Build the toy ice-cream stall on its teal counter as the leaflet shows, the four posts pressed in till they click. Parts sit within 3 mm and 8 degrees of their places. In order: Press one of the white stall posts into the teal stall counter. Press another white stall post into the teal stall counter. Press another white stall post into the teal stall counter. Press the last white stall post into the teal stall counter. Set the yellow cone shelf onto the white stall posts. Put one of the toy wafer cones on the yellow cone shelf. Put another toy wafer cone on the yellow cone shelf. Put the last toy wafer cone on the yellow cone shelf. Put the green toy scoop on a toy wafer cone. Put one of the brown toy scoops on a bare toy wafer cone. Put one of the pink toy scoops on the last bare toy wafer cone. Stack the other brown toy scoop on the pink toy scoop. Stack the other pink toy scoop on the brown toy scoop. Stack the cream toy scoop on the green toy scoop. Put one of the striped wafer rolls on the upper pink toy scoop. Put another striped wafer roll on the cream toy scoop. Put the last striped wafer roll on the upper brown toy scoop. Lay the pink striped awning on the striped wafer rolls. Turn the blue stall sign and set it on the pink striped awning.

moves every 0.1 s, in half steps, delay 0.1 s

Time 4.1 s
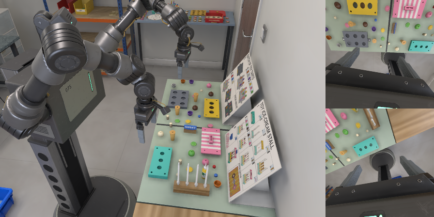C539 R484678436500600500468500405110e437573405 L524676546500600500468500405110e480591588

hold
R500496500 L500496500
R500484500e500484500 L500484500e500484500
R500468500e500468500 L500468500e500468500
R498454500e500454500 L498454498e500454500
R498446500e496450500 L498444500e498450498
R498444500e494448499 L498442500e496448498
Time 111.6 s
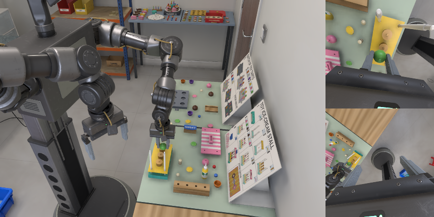C539 R457650389500600500427500432110e413558351 L496729462501600500401500514033e508629514

hold
L498502500
hold
hold
L500508500
L500516500e497506492
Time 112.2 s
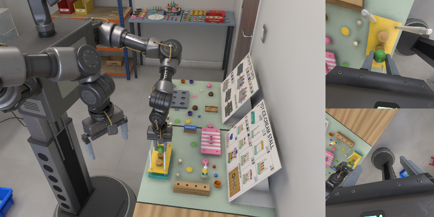C539 R458650389500600500427500432110e413558351 L494731461500600500401500514033e507631512

L500524500
L500524500
L500522502
L500518502
L500514500
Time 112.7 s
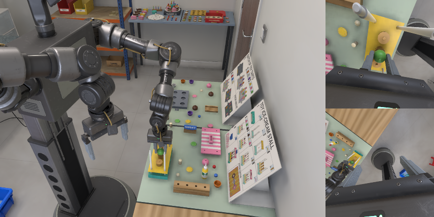C539 R458650389500600500427500432110e413558351 L494736461500600500401500514033e506634511

L500512500
L500508500
hold
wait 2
L500500500500500500517
hold
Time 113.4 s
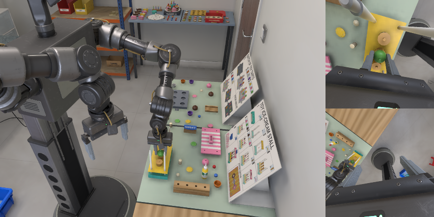C539 R458650389500600500427500432110e413558351 L495739461500600500401500514033e506636511

hold
hold
hold
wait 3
L500488502
L500466502
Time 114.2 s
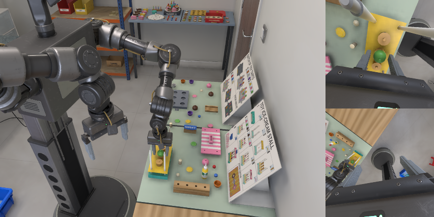C539 R458650389500600500427500432110e413558351 L495739461500600500401500514050e506636511

L501434506
L507408513
L513396530e520420537
L523396547e520412553
L527408560e518422567
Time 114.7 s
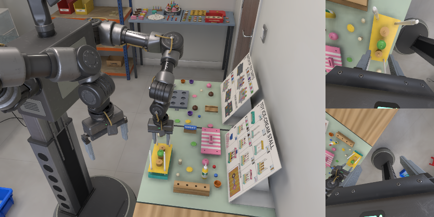C539 R458650389500600500427500432110e413558351 L496722464501600500401501514050e509625515

L530424566
L535452577
L544478592
L548506604
L548526606
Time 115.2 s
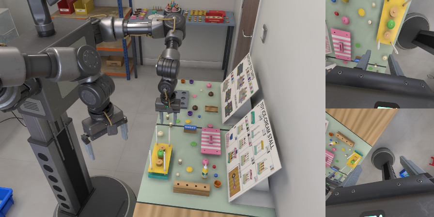C539 R457650389500600500427500432110e413557351 L505706483501600500401500514050e512611535

L548538606
L548542604500502500500e489516593
L548542604
L548542604
L548542604
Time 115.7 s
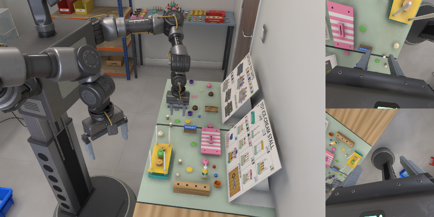C539 R458650389500600500427500432110e413558351 L517716509500600500401500515050e511615559

L548542604
L548542604e476514564
L548542606
L548542602
L548542604
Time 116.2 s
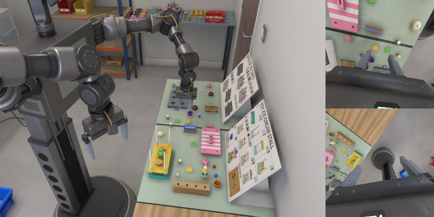C539 R458650389500600500427500432110e413558351 L529726535500600500401500515050e505620576

L548542604
L548542604
L548540602
L547542600
L537542583
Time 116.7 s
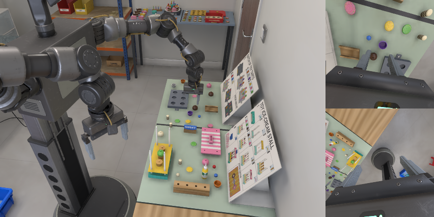C539 R458650389500600500427500432110e413558351 L540736558500600500401500515050e501626584

L524542555
L513532528
hold
L502504502
hold
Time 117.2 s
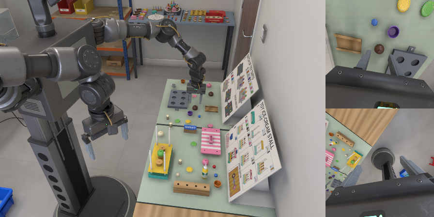C539 R458650389500600500427500432110e413558351 L546744571500600500401500515050e501633583

hold
L500512498
L502526496
L502542496
L502548498
L498544500
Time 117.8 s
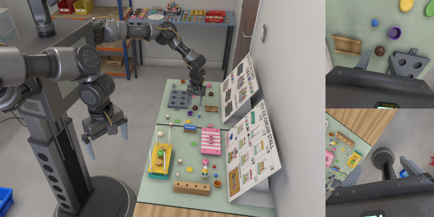C539 R458650389500600500427500432110e413558351 L547748570500600500401500515050e501637580

L500532500
L500518500
hold
hold
hold
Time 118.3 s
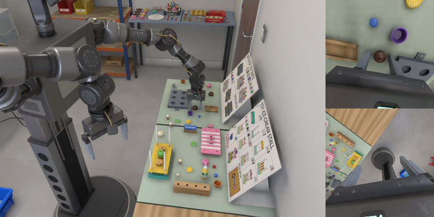C539 R458650389500600500427500432110e413558351 L547756570500600500401500515050e501643576

L500498500500500500460
L500500502500500500460
L500500502500500500460
L498500500500500500460
L498500500500500500490
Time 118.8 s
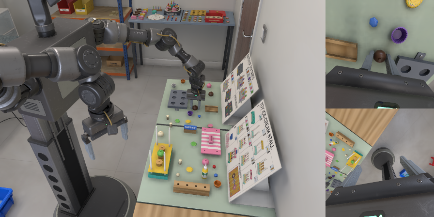C539 R458650389500600500427500432110e413558351 L547756570500600500401500515033e501643577

L500500500500500500490
L500500500500500500490
hold
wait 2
L500486500
L498464498
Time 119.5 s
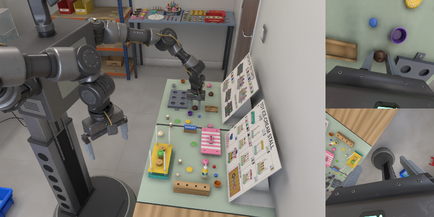C539 R458650389500600500427500432110e413558351 L546756570500600500401500515033e501643577

L494446483
L483440460
L470442432
L462444413
L457448400
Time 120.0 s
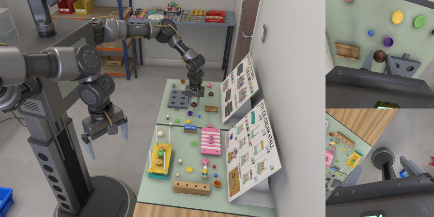C539 R458650389500600500427500432110e413558351 L542743561501600500401501515033e501633582

L456448398e514466484
L454448396
L454448396
L454448394
L454448396
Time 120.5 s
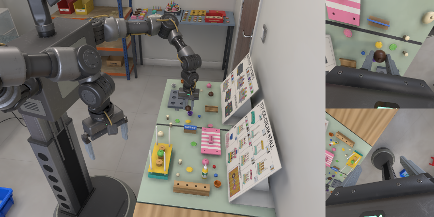C539 R458650389500600500427500432110e413558351 L531730536501600500401501515033e503626579

L454450398e525476443
L456448396e526472433
L456448396
L454448396
L452448396
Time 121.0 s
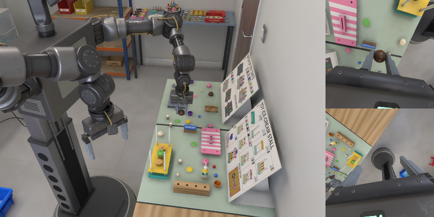C539 R458650389500600500427500432110e413558351 L520717511501600500401501515033e509620565

L454448396
L454454396e513468405
L454462392e508456394
L453472390e501462385
L451486387e495482385
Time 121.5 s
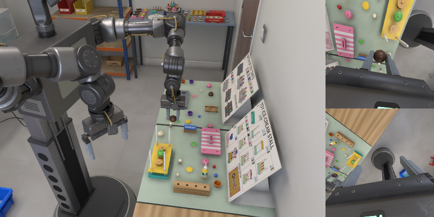C539 R458650389500600500427500432110e413558351 L509706485501600500401501515033e512613543

L449496387
L451502387
L452504392e475492388
L457508402e470488396
L468522428e473502420
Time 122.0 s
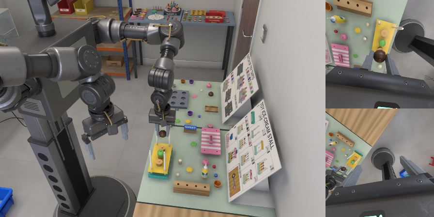C539 R458650389500600500427500432110e413558351 L497706458500600500401500515033e509611514

L479546455e484536452
L492576481e491566473
L498602496e492586485
L502600500
L500584502
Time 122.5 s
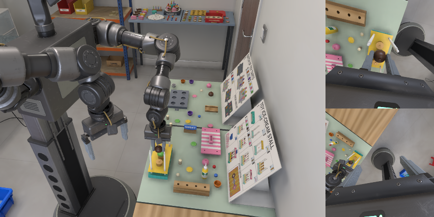C539 R458650389500600500427500432110e413558351 L493722450500600501401500515033e504621501

L498554500
L498524500
hold
hold
hold
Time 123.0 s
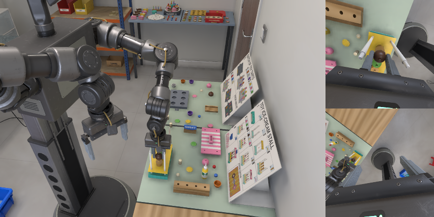C539 R457650389500600500427500432110e413557351 L493731450500600500401500515033e503630501

L500508500
L500516500
L498524500
L500524500
L500522502
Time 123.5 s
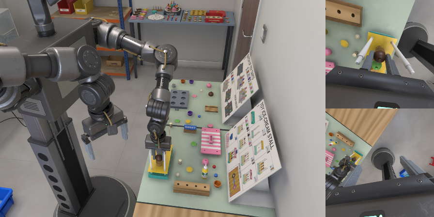C539 R458650389500600500427500432110e413557351 L493735450500600500401500515033e502632500

L500516502
L500514500
L500512500
L500508500
hold
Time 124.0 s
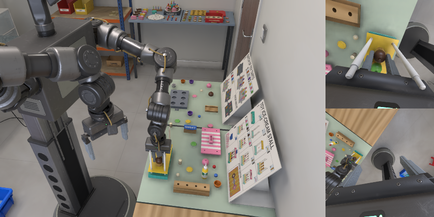C539 R458650389500600500427500432110e413557351 L493739450500600500401500515033e501635500

hold
L500502500500500500517
hold
hold
hold
hold
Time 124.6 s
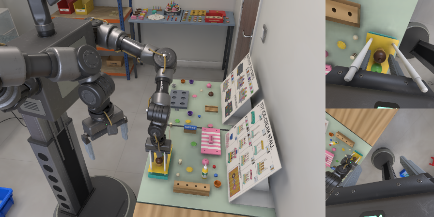C539 R458650389500600500427500432110e413557351 L493739450500600500401500515050e501636500

hold
L500486500
L500464500
L500434500
L500408502e517430512
L500392502e515416508
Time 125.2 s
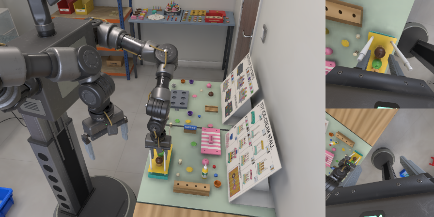C539 R458650389500600500427500432110e413557351 L493730450500600500401500515050e503631501

L500392504
L502410514
L504436535500498500500
L509460563
L511476592
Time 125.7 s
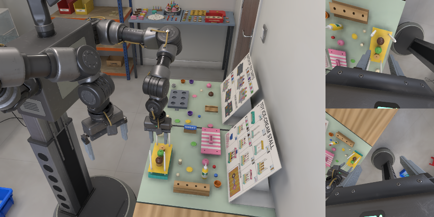C539 R457650389500600500427500432110e413558351 L493709454501600500401501514050e506614506

L517484611502498502500
L516490619e523484613
L514500618500498500500e515490613
L514510616500498500500e509498614
L515524615
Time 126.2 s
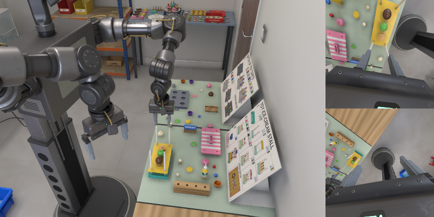C539 R458650389500600500427500432110e413558351 L497706481501600500401501513050e512610531

L515536611502496500500
L515546611
L515550611
L515550609500498500500e477530606
L513548608e472522601
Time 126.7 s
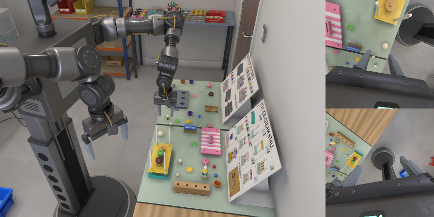C539 R458650389500600500427500432110e412558351 L501716508500600500401500511050e511616557

L514548606500498500500
L513550610500498500500
L514548606500498500500
L515548609500498500500
L514548606500498500500
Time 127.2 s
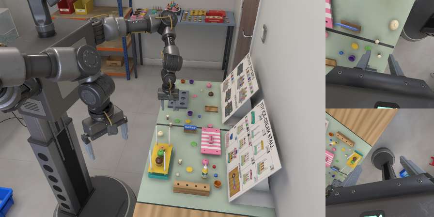C539 R458650389500600500427500432110e413558351 L505728534500600500400500509050e502623582

L514548606
L511540592500498498500e452520563
L509532574e462516546
L507520545500498500500e477510527
L504508521
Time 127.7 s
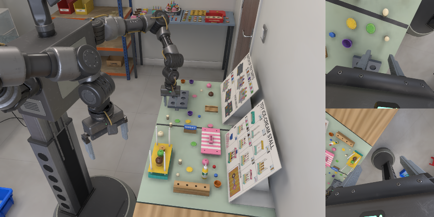C539 R458650389500600500427500432110e413558351 L508738557500600500400500508050e491628599

hold
hold
L500500498
hold
hold
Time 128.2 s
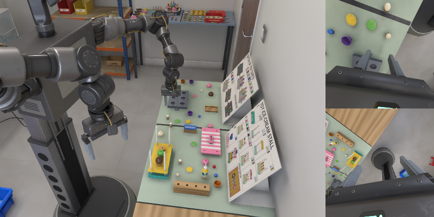C539 R458650389500600500427500432110e413558351 L508739558500600500400500508050e490628600

B500500502
B500500510
B500500521
L500500502 B500500532
R501498504 L499500504 B500500542
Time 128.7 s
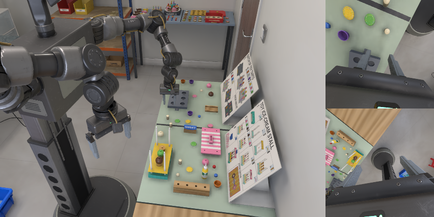C539 R461650392500600500430500429110e416558352 L505739563500600500400500504050e487628603

B500500552
L497500504 B500500560
R500500502 B500500567
R500500500 B500500575
B500500579
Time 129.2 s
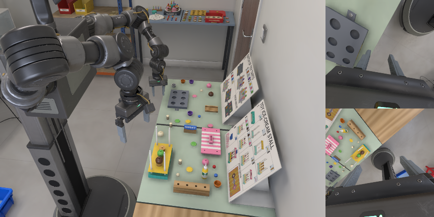C539 R479650411500600500446500416110e441558362 L486739587500600500401500483050e462628621

L499500502 B500500582
R499500502 B500500582
B500500584
B500500581
B500500580
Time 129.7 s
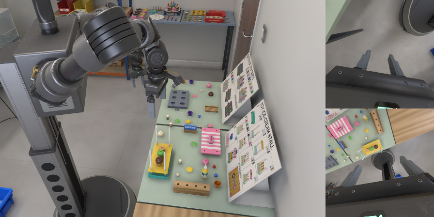C539 R496650443500600500473500404110e474558385 L451739614500600500411500455050e419628639

B500500575
B500500569
B500500562
B500500552
B500500543
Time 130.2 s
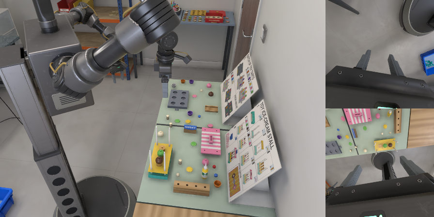C539 R502650473500600500498500400110e496558412 L417739628500600500425500434050e377628644

R500500497 L503500498 B500500532
B500500523
R501500497 B500500511
R501500494 L502498499 B505500503
B518500499
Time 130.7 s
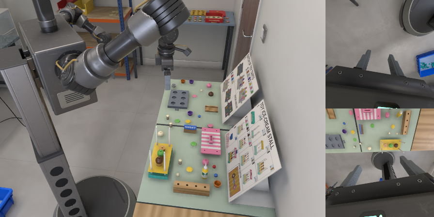C539 R503650484500600500507500400110e503558425 L404739630500600500431500428050e360628643

B534500499
R510504508 B547500499
B555500499
B559500500
B555500500
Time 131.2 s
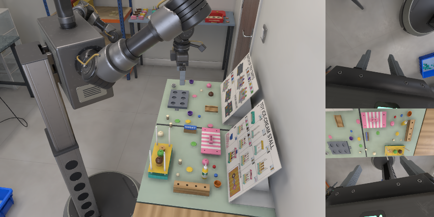C539 R521650495500600500506500400110e518558434 L423739641500600500431500428050e376628652

B546500500
B533500499
B516500499
B504500496
R491496494 B499500489
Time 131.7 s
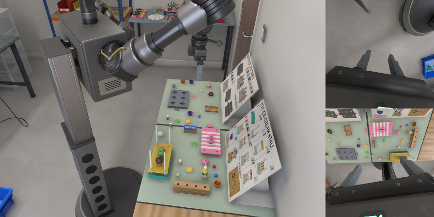C539 R537651504499600500506500400110e536558445 L438739651499600500431499428050e393628663

B499500479
L503500498 B500500468
B500500459
R506502498 B500500450
L502498499 B500500443
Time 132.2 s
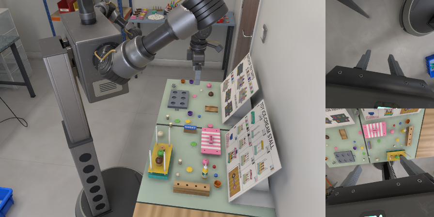C539 R535650493500600500498500400110e530558434 L450739647500600500425500434050e407628664

B500500435
L500498497 B500500429
B500500423
R503502497 B500500420
R501502498 B500500416
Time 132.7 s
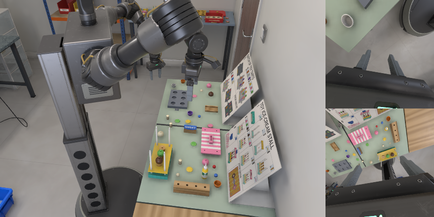C539 R527650461500600500471500404110e510558408 L487739632500600500410500456050e445628661

B500500415
L498498499 B500500416
B500500415
B500500417
B500500421
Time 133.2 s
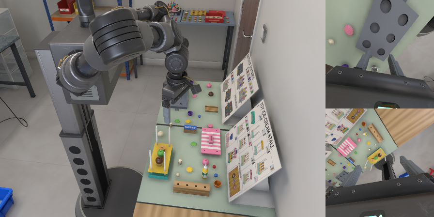C539 R509650428500600500444500417110e477558383 L522739604500600500401500486050e491628644

B500500426
B500500431
B500500437
B500500446
L500500502 B500500454
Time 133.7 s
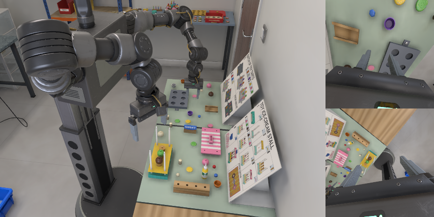C539 R487650406500600500425500434110e443558371 L544739573500600500401500511050e524628618

B500500462
R502500502 B500500472
L498500502 B500500482
R502498502 L498500504
R502498504
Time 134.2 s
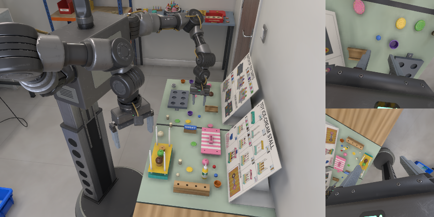C539 R476650399500600500418500442110e426558368 L550739559500600500402500521050e538628604

hold
hold
hold
hold
L506500522
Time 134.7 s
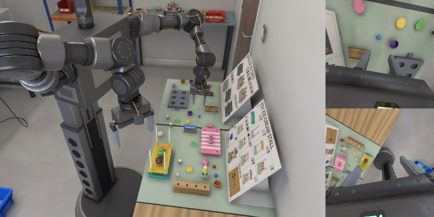C539 R476650400500600500418500442110e427558368 L550739560500600500402500521050e538628604

L515500548
L526502579500498500500
L534502599500496500500
L538502613
L538502613
